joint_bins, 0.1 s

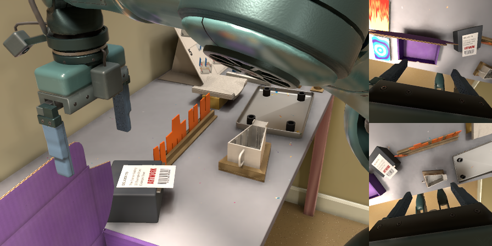R joints 114 32 -91 103 -67 97 -105, 407 -99 297, 0 0 -100, -4 -100 0, 97. L joints -28 129 33 101 123 -83 29, 429 332 288, 0 0 -100, 0 -100 0, 110. Torso joints 376. Base. Camera 110 656 555, 43 -76 -48, -88 -47 -4

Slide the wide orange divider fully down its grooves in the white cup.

127 133 125 130 125 126 139 133 128 128 128 128 128 128 128 255 128 128 128 128
